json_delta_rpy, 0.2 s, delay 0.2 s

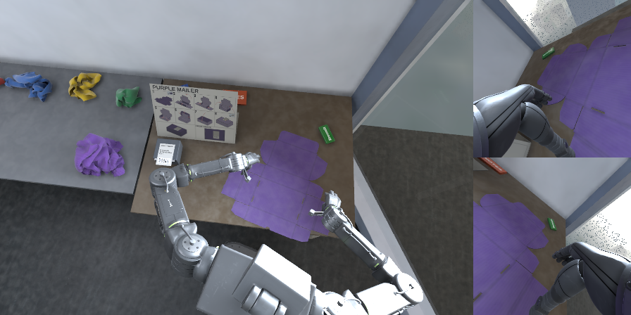R 469 -186 154, 0 0 -100, 100 0 0, 81, tips 13 -10 103, 18 89 104, 3 90 105, -11 90 102, -24 88 86. L 518 177 126, -7 5 -100, -88 46 9, 81, tips 13 10 103, 18 -89 104, 3 -90 105, -11 -90 102, -24 -88 86. Base. Camera 106 72 1374, 32 14 -94, 37 -93 -1

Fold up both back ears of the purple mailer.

{"left": {"position": {"x": 13.8, "y": 6.0, "z": -2.1}, "rotation": {"roll": -1.0, "pitch": -2.4, "yaw": -1.1}}}
